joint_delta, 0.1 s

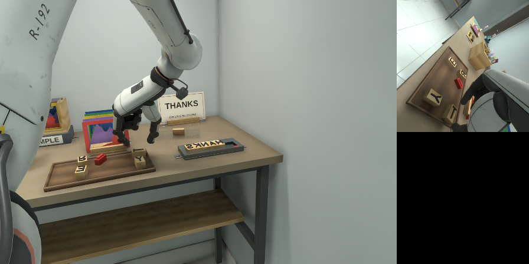R joints 14 33 86 24 80 -165, 698 -6 861, 36 7 -93, -16 99 1, 30, tips 21 31 176, 21 102 178, 9 62 105, -14 57 93, -31 56 84. Torso joints 414. Camera -68 -178 1125, 95 -1 -31, -2 -100 -4

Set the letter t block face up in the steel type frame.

R499508508511485493500t500500500i500500500m500500500r500500500l500500500
